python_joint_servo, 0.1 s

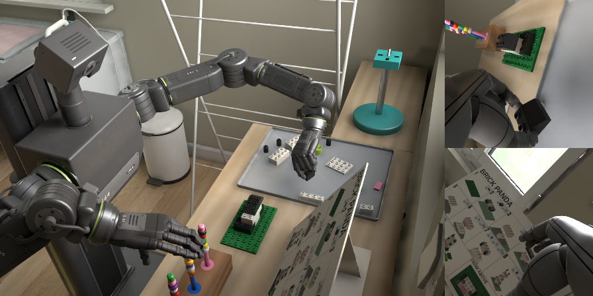R joints 147 78 -111 115 101 -62 17, 471 -280 286, 31 14 -94, 85 40 34, 81, tips 13 -10 103, 18 89 104, 3 90 105, -11 90 102, -24 88 86. L joints 101 49 -102 73 138 -73 -106, 578 225 69, 34 -16 -93, 43 90 0, 16, tips 13 -19 104, 14 -58 105, 5 -37 54, -8 -33 49, -18 -34 44. Torso joints 507. Base. Camera 771 -652 854, -36 70 -61, 91 40 -8
right.servo_j([2.572, 1.359, -1.936, 2.010, 1.763, -1.074, 0.294])
right.gripper.move(0.081)
right.move_thumb(0.013, -0.010, 0.103)
right.move_index(0.018, 0.089, 0.104)
right.move_middle(0.003, 0.090, 0.105)
right.move_ring(-0.011, 0.090, 0.102)
right.move_little(-0.024, 0.088, 0.086)
left.servo_j([1.762, 0.859, -1.782, 1.279, 2.404, -1.272, -1.857])
left.gripper.move(0.016)
left.move_thumb(0.013, -0.019, 0.104)
left.move_index(0.014, -0.058, 0.105)
left.move_middle(0.005, -0.037, 0.054)
left.move_ring(-0.008, -0.033, 0.049)
left.move_little(-0.018, -0.034, 0.044)
torso.move(0.507)
base.move(0.000, 0.000, 0.000)

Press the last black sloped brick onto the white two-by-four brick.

left.servo_j([1.835, 0.925, -1.809, 1.464, 2.327, -1.101, -1.581])
left.gripper.move(0.001)
left.move_thumb(0.015, -0.038, 0.100)
left.move_index(0.016, -0.039, 0.099)
left.move_middle(0.005, -0.038, 0.053)
left.move_ring(-0.008, -0.034, 0.048)
left.move_little(-0.018, -0.035, 0.043)
